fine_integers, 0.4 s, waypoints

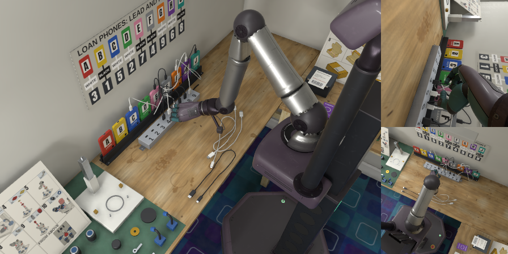R 550 130 88, 80 -13 -58, 23 97 9, 8, tips 18 30 106, 18 64 108, 6 43 74, -10 41 65, -22 39 60. Base. Camera -175 810 1168, 45 -47 -76, -72 -69 0
55010,12959,8762,3015,21722,-294,839,1757,3042,10643,1761,6416,10774,648,4345,7422,-954,4072,6547,-2154,3868,5963,0,0,0

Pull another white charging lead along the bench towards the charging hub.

49560,5975,8068,-923,25341,1104,855,1750,3060,10641,1750,6430,10766,644,4358,7378,-955,4075,6554,-2137,3862,5961,-2,-2,1
